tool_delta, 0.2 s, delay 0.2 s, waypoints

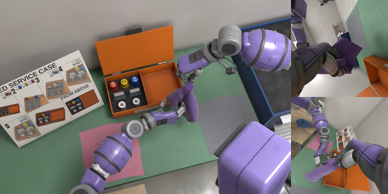R 121 932 490, -1 100 0, -100 -1 -7, 0, tips 14 39 125, 23 50 126, 8 49 126, -10 43 55. L 82 1108 477, 31 31 90, -95 0 32, 34, tips 15 -22 124, 21 -71 125, 4 -70 125, -13 -70 122. Base. Camera 1300, -2 91 41, 100 3 0

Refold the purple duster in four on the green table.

R500500501500500501500t502519493i497490496m498491495r500500500 L500499500500500500488t500494500i500506500m500508500r500508500 B500500500
